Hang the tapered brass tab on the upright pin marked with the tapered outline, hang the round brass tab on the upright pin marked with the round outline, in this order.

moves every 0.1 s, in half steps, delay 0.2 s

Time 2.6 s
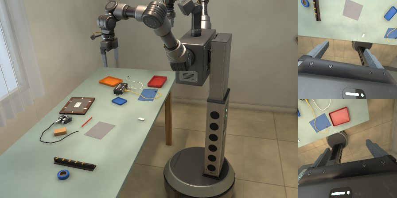C528 R531650815500600500538500592110e594582830 L442643625500600500538500592110e503578608

hold
hold
hold
B500500504
B500500513
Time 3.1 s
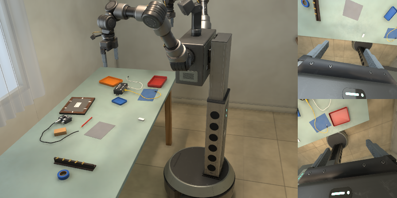C528 R531650815500600500538500592110e594582830 L442643625500600500538500592110e503578608

B500500525
L501500496 B500500536
R499498496 B500500546
L501500496 B500500554
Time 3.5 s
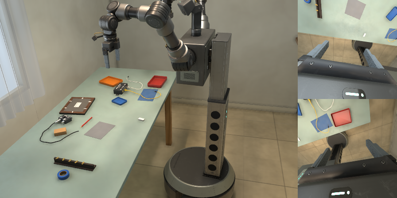C528 R525650813500600500533500594110e589582830 L446642618500600500534500594110e507578606

B500500562
R498500499 L501498498 B500500568
B500500574
L502500499 B500500576
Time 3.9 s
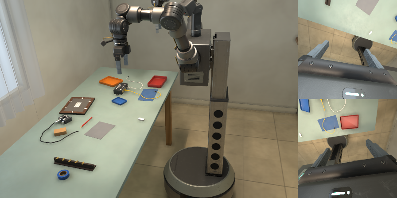C528 R507650802500600500517500599110e569582830 L463643596500600500517500599110e524578595

B500500579
B500500579
B500500578
B500500574
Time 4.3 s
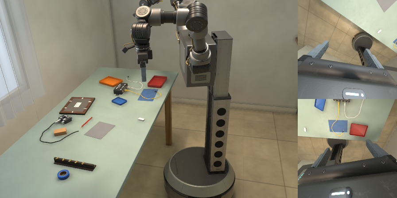C528 R488650785500600500496500600110e540581824 L487643575500600500497500600110e550578585

B500500570
B500500563
B500500556
R501500502 B500500547
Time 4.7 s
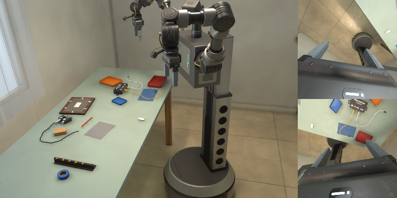C528 R471650760500600500472500596110e514581812 L523643556500600500472500596110e578578582

L498498501 B500500537
B500500527
B500500516
R499500504 L498500501 B501500507
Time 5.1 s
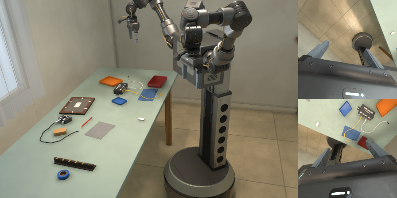C528 R465650745500600500459500591110e498582802 L543642550500600500459500591110e595578583

L498500501 B507500509
R499500502 B517500520
B529501534
R493502490 B538502546
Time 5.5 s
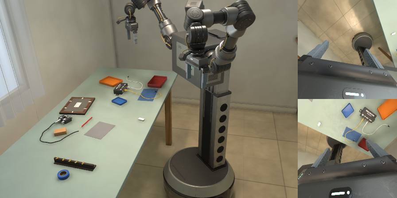C528 R462650741500600500456500590110e494582798 L547642548500600500456500590110e599578583

L494506490 B547502557
L500504494 B553503563
B559504571
R501500498 B561504574
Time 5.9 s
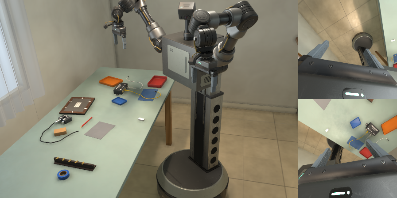C528 R442650714500600500443500582110e468582779 L554642536500600500443500582110e601578580

B562504574
L501502496 B562504573
B558504569
B553503563
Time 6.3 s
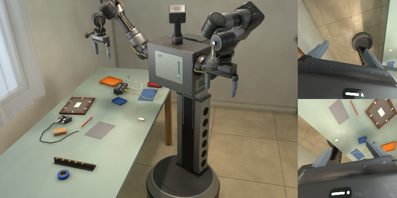C528 R422650675500600500428500569110e432582739 L568642523500600500428500570110e605578574

B545503554
B536502543
L502496507 B526501531
R502498509 L500496506 B516501518
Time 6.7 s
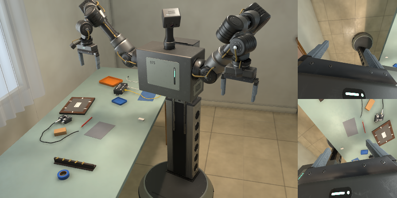C528 R410650628500600501415500553110e408581697 L585643511500600500415500553110e610578570

R500498508
L498496506
hold
hold
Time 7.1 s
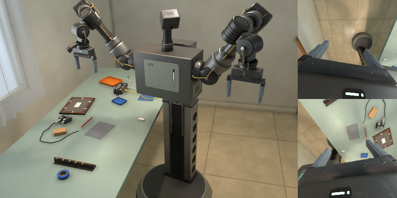C528 R409650619500600501413500549110e402581683 L588643508500600500413500549110e611578568

hold
hold
R500500500
hold
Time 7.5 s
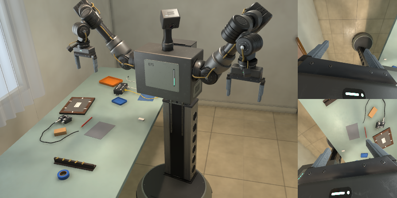C528 R409650619500600500413500549110e402582684 L588642509500600500413500549110e611578568

hold
hold
B500500500
R496498499
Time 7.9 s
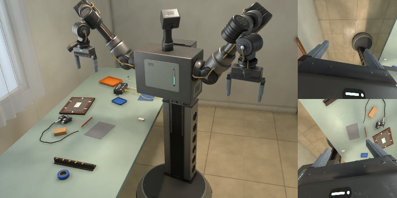C528 R409650620500600500413500549110e402582684 L588642509500600500413500549110e611578568

R489496501498504499500
R480494505494508500500
R469492506491512502500e501504527
R460488510489514501500e505504535
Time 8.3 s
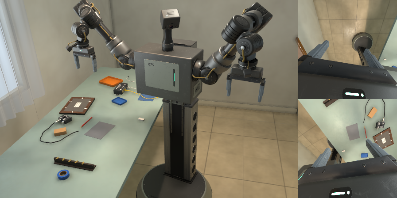C528 R408649620500600499414501550110e402582684 L588642509500600500413500549110e611578568

R451486513487516501500e501508540
R441486517485520502500e500514546
R430484522483524501500e501516550
R421486532483526501500e499522556
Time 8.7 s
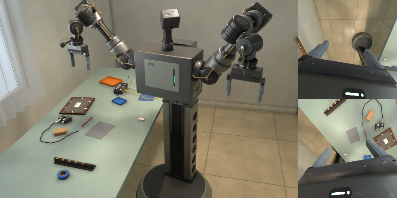C528 R398647622499600490420505559110e402583691 L588642509500600500413500549110e611578568

R414490540481528501500e498526560
R407494551481532503500e499534564
R400500561481534503500e498538566
R400510570481534501500e497544563
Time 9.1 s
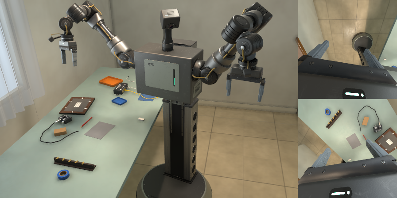C528 R381644629496597477433514573110e402588703 L588642509500600500413500549110e611578568

R399522578482534499500e493550562
R397536588484536498500e492558560
R401548593487536496500e491562556
R409564595489534495500e488568551
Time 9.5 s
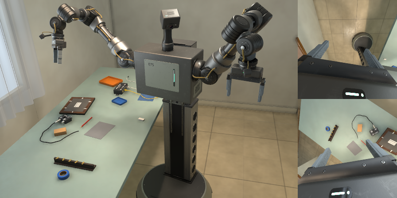C528 R359647645489593465454526585110e401598717 L588642509500600500413500549110e611578568

R416578595493532494500e488570544
R424592593496532493500
R436604590498530491500
R446614583503526490500e481576524
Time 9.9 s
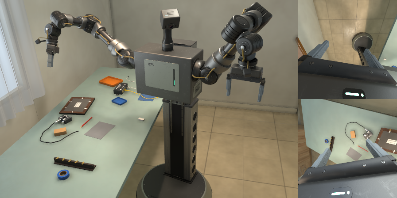C528 R340662665485591461477535591110e398613728 L588642509500600500413500549110e611578568

R456620575505522489500e477576514
R465622567507520490500e476572506
R473620559511518489500e477568500
R482616551513514489500e477562494
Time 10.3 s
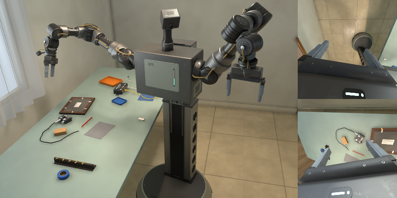C528 R329687683486592464497536593110e394629734 L588642509500600500413500549110e611578568

R488610542515510490500e477554487
R494602538515506490500e476552483
R495590534515504490500e476548481
R498580531517504492500e479542480
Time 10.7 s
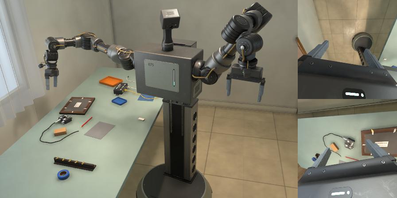C528 R325711693491596474508527596110e389642732 L588642509500600500413500549110e611578568

R499570525518502495500e481534478
R498558522516500494500e480528476
R498548520516500496500e483522479
R499538518516500496500e485516479
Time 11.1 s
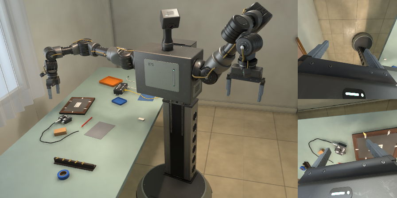C528 R325728699496599486511515598110e385651728 L588642509500600500413500549110e611578568

R500530516513498497500e488512482
R498524514511498497500e488510482
R497516512509498498500e490508485
R497512510506500500500
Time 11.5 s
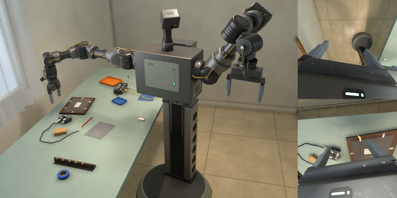C528 R325736703499600496511504599110e381655724 L588642509500600500413500549110e611578568

R500506506504500501500
hold
R500500500
hold
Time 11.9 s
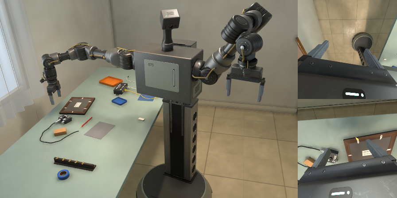C528 R324738705500600500510500599110e380656722 L588642509500600500413500549110e611578568

hold
hold
R502506501500500500460
R502516501500500500460
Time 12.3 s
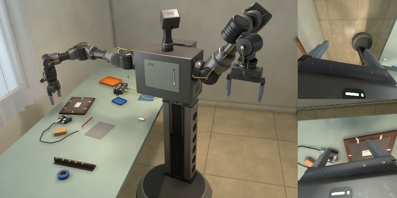C528 R324739705500600500510500599110e380656722 L588642509500600500413500549110e611578568

R500534500500500500460
R500548500500500500460
R500554500500500500460
R500548500500500500460
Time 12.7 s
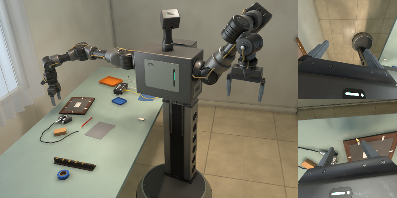C528 R324744705500600500510500599077e380657721 L588642509500600500413500549110e611578568

R500534500500500500460
R500518500500500500469
R502508501
hold
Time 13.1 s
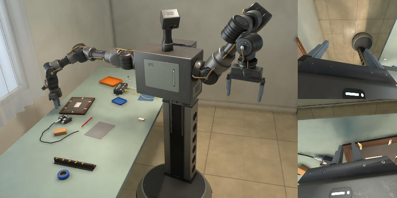C528 R324753705500600500510500599020e378658718 L588642509500600500413500549110e611578568

hold
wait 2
R499500502
R500502506
R502508515500502500500
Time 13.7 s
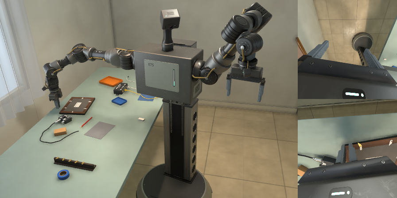C528 R324754705500600500510500599010e378658718 L588642509500600500413500549110e611578568

R504512524500504500500
R504516530500504500500
R504520532500504500500
R502520530
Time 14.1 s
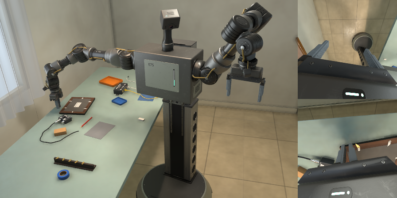C528 R325755708500600500512500599010e378658719 L588642509500600500413500549110e611578568

R502518521500502500500
R501516511
R501514504
R499508502
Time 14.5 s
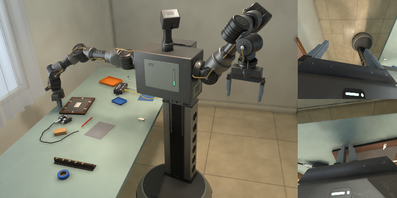C528 R325759713500600500514500599010e379659719 L588642509500600500413500549110e611578568

R500504500
hold
hold
hold
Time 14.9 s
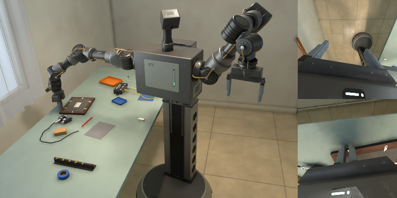C528 R325761714500600500514500599010e378659718 L588642509500600500413500549110e611578568

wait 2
R501500504
R500500506
R501500511
R501500511
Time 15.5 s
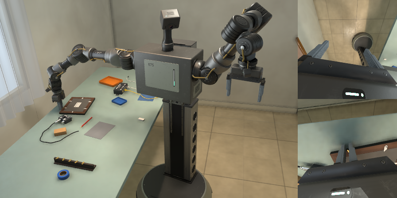C528 R325762715500600500514500599010e378659719 L588642509500600500413500549110e611578568

R501500511
R500500506
R498498501
R497498497
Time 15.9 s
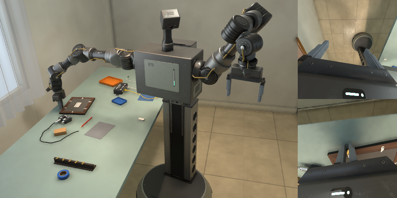C528 R326762717500600500514500599010e379659719 L588642509500600500413500549110e611578568

R495500495
hold
hold
hold
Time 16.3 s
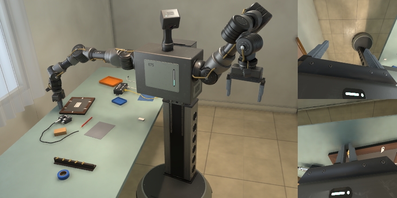C528 R325762716500600500514500599010e378659718 L588642509500600500413500549110e611578568

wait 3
R501500496
hold
R503500497
R503498497
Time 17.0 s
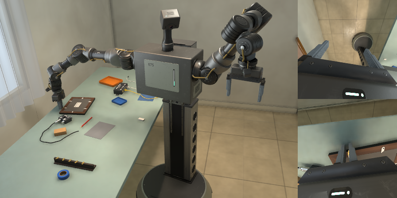C528 R325762716500600500514500599010e378659718 L588642509500600500413500549110e611578568

R501498498
R499500502
R498502506
R496500505
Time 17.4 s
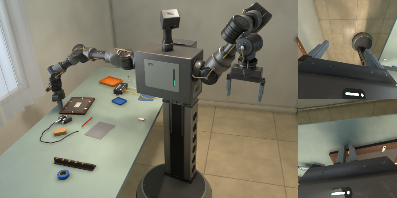C528 R325761716500600500514500599010e378659719 L588642509500600500413500549110e611578568

hold
hold
hold
hold
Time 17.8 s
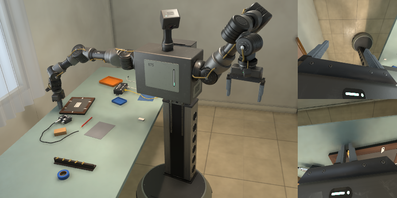C528 R325762716500600500514500599010e378659718 L588642509500600500413500549110e611578568

hold
R500500500500502500496
hold
hold
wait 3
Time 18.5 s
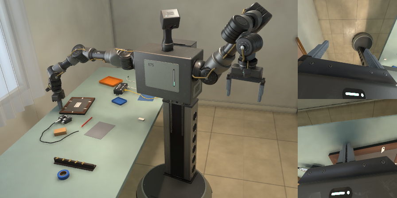C528 R325762716500600500515500599003e378659718 L588642509500600500413500549110e611578568

R502500501
hold
R502500501
R502500499
R503498497
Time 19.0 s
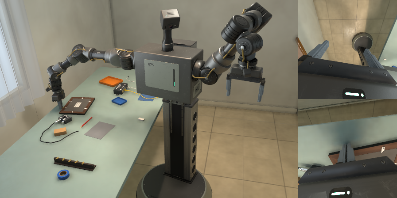C528 R325762716500600500515500599003e378659718 L588642509500600500413500549110e611578568

R502498494
R501500498
R501500502
R502500507
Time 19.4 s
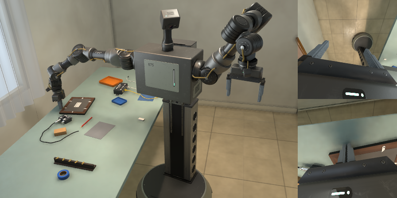C528 R325762716500600500515500599003e378659719 L588642509500600500413500549110e611578568

R504500507
R504500501
R503500497
R502500494
